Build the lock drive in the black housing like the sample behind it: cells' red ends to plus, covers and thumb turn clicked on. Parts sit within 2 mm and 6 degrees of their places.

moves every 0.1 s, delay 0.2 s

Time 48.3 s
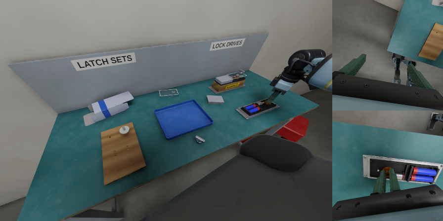C546 R637598359500600499424499435011e638542282 L393543253500600500590500544110e385492176 E472546

hold
hold
R500502499
R500503498
R500504498
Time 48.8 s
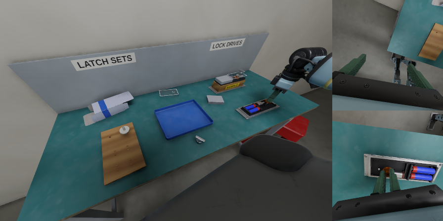C546 R637597359500600499424499435011e637542282 L393543253500600500590500544110e385492176 E472546

R500504499
R500505500
R500505500
hold
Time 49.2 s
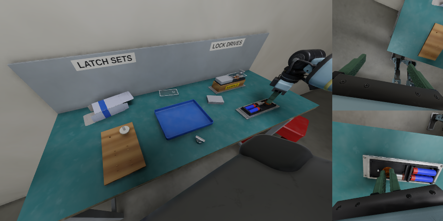C546 R637599359500600499424500435011e638542282 L393543253500600500590500544110e385492176 E472546

R500501500
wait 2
R500503500
R500506500
R500508500
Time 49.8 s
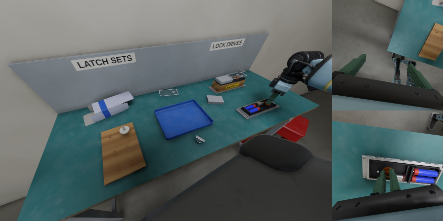C546 R637600359500600499424499435011e638542282 L393543253500600500590500544110e385492176 E472546

R500507500
R500504500
R500502500500499500500
hold
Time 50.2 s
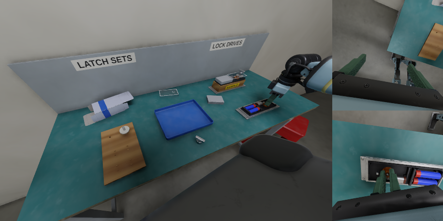C546 R637603359500600499424499435011e638542282 L393543253500600500590500544110e385492176 E472546

hold
R500502500500500500510
R500502500500500500506
hold
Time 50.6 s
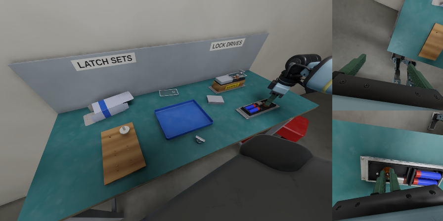C546 R637603359500600499424500435011e638542282 L393543253500600500590500544110e385492176 E472546

hold
R500499500
R499491500
R495482499500500500511
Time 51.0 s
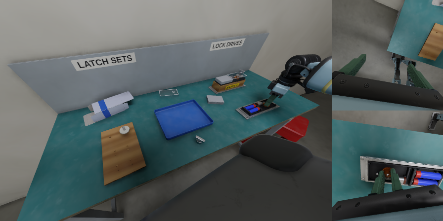C546 R637603359500600499424500435017e638542282 L393543253500600500590500544110e385492176 E472546

R483479496500499500500
R468482492500497500500
R455487490500495500500
R446491488500494501500
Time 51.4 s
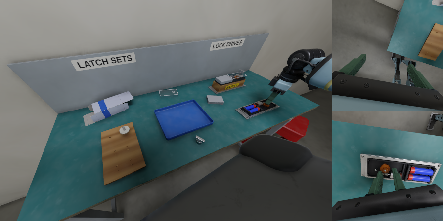C546 R634597358500600500425500434028e638541281 L393543253500600500590500544110e385492176 E472546

R441495487500493501500
R439498486499492500500
R437500486499491500500
R437500486500491501500
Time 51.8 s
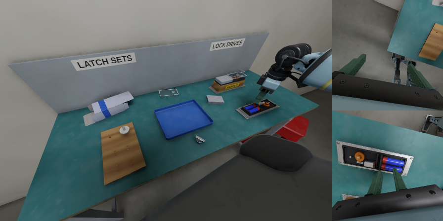C546 R615593354500600500430500429028e638541280 L393543253500600500590500544110e385492176 E472546

R438500486500490501500
R438500486500490501500
R438500486500490500500e479505530
R438501486499489500500e475503533
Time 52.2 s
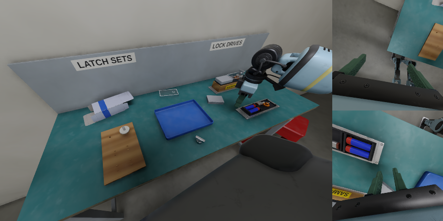C546 R584592347500600500442500419028e634543288 L393543253500600500590500544110e385492176 E472546

R438500487500489501500
R438500486500489501500
R438500486500489500500
R438500486500489500500
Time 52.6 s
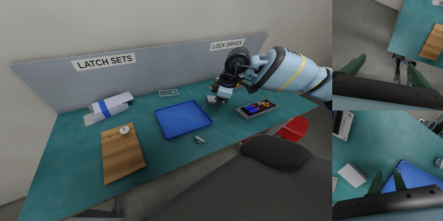C546 R560593342500600499454499411028e623545303 L393544253500600499590500544110e385492176 E472546

R438500486500489500500e451502531
R438500486500489500500e447500528
R438499486501489501500e446501523
R438500486501490501500e442502519
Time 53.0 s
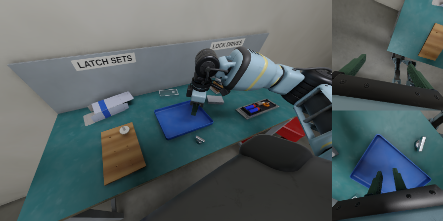C546 R533592336500600500470500405028e604547318 L393543253500600500590500544110e385492176 E472546

R438500486500490500500e440501515
R438501486500490500500e439501510
R438499486500491501500e440498505
R439500486500492501500
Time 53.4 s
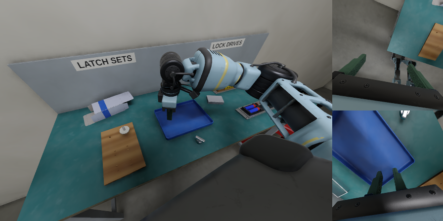C546 R502592329501600500487500401028e578548327 L393543253500600499590500544110e385492176 E472546

R442500487500493500500
R447500488500494500500
R455500490501496501500
R463500492501498501500
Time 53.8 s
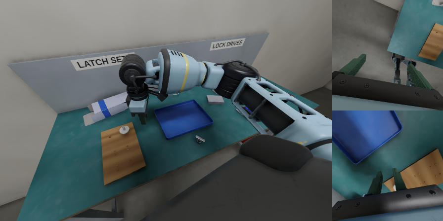C546 R475592324501600500500500400028e552547328 L393543253500600500590500544110e385492176 E472546

R472500494
R481500496
R490500498
hold
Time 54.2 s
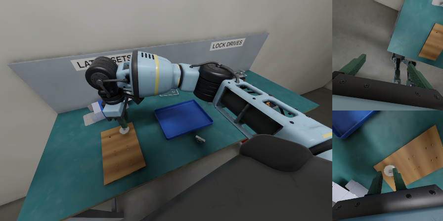C546 R458592320500600500504500400028e535546324 L393543253500600500590500544110e385492176 E472546

hold
hold
R500509499
R500518498
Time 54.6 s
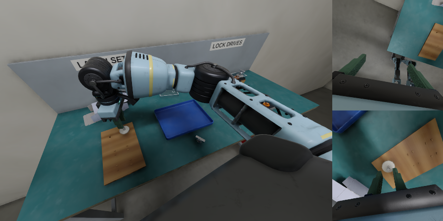C546 R456592319500600500504500400028e533546323 L393543253500600500590500544110e385492176 E472546

R501519499
R500515499
R500509499
R500503500
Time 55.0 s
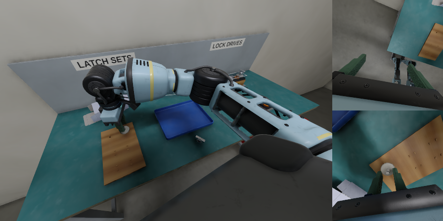C546 R456598319500600500504500400028e533549323 L393543253500600500590500544110e385492176 E472546

hold
R500500500500499500479
hold
R500500500500500500500
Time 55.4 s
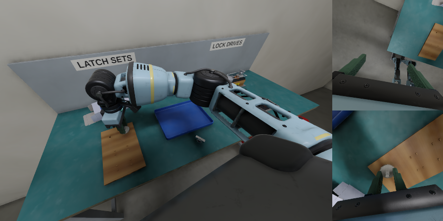C546 R456600319500600500504500400028e533550323 L393543253500600500590500544110e385492176 E472546

hold
hold
R500500500500500500497
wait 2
R500490500
R502480500
